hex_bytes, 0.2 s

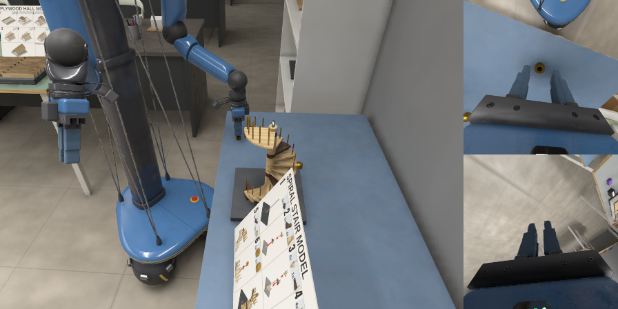R -352 425 515, -8 87 -49, 73 -29 -62, 16. L 13 763 1094, 0 100 0, -7 0 100, 40. Base. Camera 1544, -1 64 77, 100 2 0

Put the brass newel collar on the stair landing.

800800800800800800D4C7EA7F4928800800800936800800800
